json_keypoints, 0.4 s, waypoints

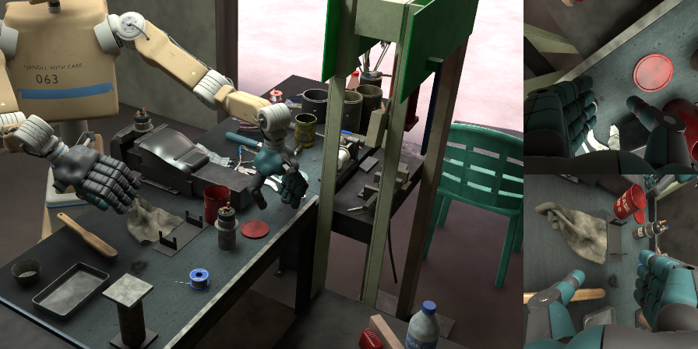R 661 134 153, 11 64 -76, 61 56 56, 99, tips 0 -64 181, 43 61 184, 14 61 184, -14 61 184, -43 61 184. L 613 601 61, 4 4 -100, 21 -98 -3, 60, tips 0 44 180, 43 -42 183, 14 -42 183, -14 -42 183, -43 -42 183. Camera 2074 192 1094, -82 21 -53, 23 97 2
{"right": {"points": [647.5, 56.9, 244.0, 624.2, 101.0, 119.7, 696.9, 167.3, 186.5], "thumb": [0.0, -63.6, 180.7], "index": [42.7, 61.1, 183.5], "middle": [14.2, 61.1, 183.5], "ring": [-14.2, 61.1, 183.5], "little": [-42.7, 61.1, 183.5]}, "left": {"points": [609.1, 595.8, 180.6, 621.7, 561.7, 59.5, 605.0, 639.8, 62.1], "thumb": [0.0, 43.7, 180.1], "index": [42.7, -42.0, 183.4], "middle": [14.2, -42.0, 183.4], "ring": [-14.2, -42.0, 183.4], "little": [-42.7, -42.0, 183.4]}}

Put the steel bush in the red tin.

{"right": {"points": [647.4, 57.0, 243.9, 623.8, 100.9, 119.4, 697.0, 167.7, 186.7], "thumb": [0.0, -64.2, 180.6], "index": [42.7, 61.6, 183.5], "middle": [14.2, 61.6, 183.5], "ring": [-14.2, 61.6, 183.5], "little": [-42.7, 61.6, 183.5]}, "left": {"points": [609.0, 595.0, 181.0, 623.0, 558.6, 60.1, 603.9, 639.5, 62.2], "thumb": [0.0, 48.2, 180.1], "index": [42.7, -45.3, 183.4], "middle": [14.2, -44.0, 183.4], "ring": [-14.2, -43.9, 183.4], "little": [-42.7, -44.5, 183.4]}}
